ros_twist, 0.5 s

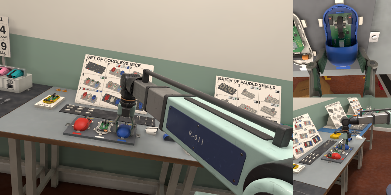R 345 -581 829, 0 1 -100, -100 0 0, 61. Camera 290 207 1275, -2 -94 -33, -99 -3 16

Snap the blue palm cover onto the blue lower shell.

twist: {linear: {x: 0.000, y: -0.002, z: 0.019}, angular: {x: -0.01, y: 0.00, z: 0.00}}
gripper: {position: 0.047}
